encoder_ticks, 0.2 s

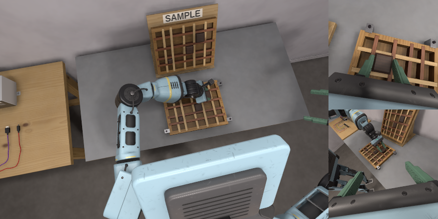R joints 78 46 -30 68 -69 102 -57, 531 -314 350, 5 82 -58, 100 -9 -3, 110. L joints 96 28 -113 87 -93 30 0, 545 59 56, 29 -49 -82, -87 -50 -1, 46. Torso joints 508. Base. Camera 159 180 1113, 21 7 -98, 32 -95 0
2934,2568,1703,2826,1261,3205,1396,110,3136,2370,765,3033,989,2392,2043,46,508,0,0,2048

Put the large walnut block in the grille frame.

2933,2568,1703,2827,1261,3205,1396,110,3129,2363,763,3018,1007,2393,2026,36,509,0,0,2048
